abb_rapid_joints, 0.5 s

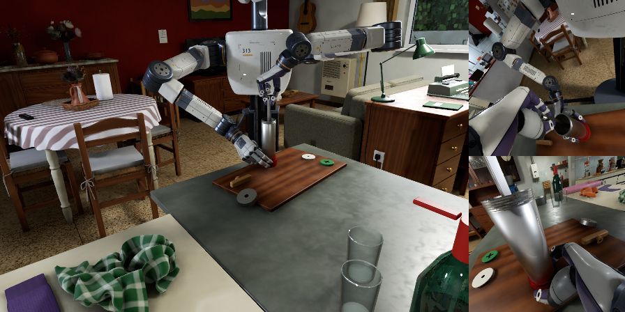R joints 81 25 -133 115 154 36 -8, 398 65 35, -19 72 -67, 97 26 0, 57, tips 15 11 124, 24 83 125, 6 82 126, -10 43 56, -22 41 51. L joints 104 48 -98 120 121 -56 -42, 394 71 264, 3 -1 -100, 25 97 -1, 0, tips 16 -36 124, 17 -55 126, 6 -45 62, -10 -43 56, -22 -41 51. Torso joints 716. Base. Camera 1546 171 519, -91 -19 -37, -19 98 -4
T_ROB_R: MoveAbsJ [81.5,25.4,-133.3,114.6,153.6,36.1,-8.3], vmax, fine, tool0;
T_ROB_R: g_MoveTo 56.7;
T_ROB_R: Set_thumb [14.7,10.6,124.4];
T_ROB_R: Set_index [24.0,82.5,125.4];
T_ROB_R: Set_middle [6.4,82.2,125.6];
T_ROB_R: Set_ring [-9.7,42.7,55.8];
T_ROB_R: Set_little [-21.8,41.4,50.7];
T_ROB_L: MoveAbsJ [103.9,48.5,-98.5,120.1,121.3,-56.1,-41.5], vmax, fine, tool0;
T_ROB_L: g_MoveTo 0.0;
T_ROB_L: Set_thumb [16.2,-36.3,124.2];
T_ROB_L: Set_index [17.0,-54.8,125.9];
T_ROB_L: Set_middle [6.4,-45.3,62.4];
T_ROB_L: Set_ring [-10.0,-43.4,55.7];
T_ROB_L: Set_little [-21.8,-41.3,51.1];
Set_torso [715.8];
Set_base [0.0,0.0,0.0];

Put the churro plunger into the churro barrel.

T_ROB_R: MoveAbsJ [81.3,25.4,-133.2,114.5,153.4,36.1,-8.3], vmax, fine, tool0;
T_ROB_R: g_MoveTo 41.9;
T_ROB_R: Set_thumb [18.5,54.7,111.4];
T_ROB_R: Set_index [21.8,59.1,121.4];
T_ROB_R: Set_middle [6.3,60.5,120.1];
T_ROB_R: Set_ring [-9.9,42.5,55.9];
T_ROB_R: Set_little [-21.3,41.0,51.6];
T_ROB_L: MoveAbsJ [102.5,48.4,-101.3,120.5,119.1,-53.2,-42.7], vmax, fine, tool0;
T_ROB_L: Set_thumb [17.8,-44.8,121.7];
T_ROB_L: Set_index [18.0,-45.3,122.4];
T_ROB_L: Set_middle [6.4,-44.6,63.1];
T_ROB_L: Set_ring [-10.1,-43.6,55.5];
T_ROB_L: Set_little [-21.1,-40.5,51.8];
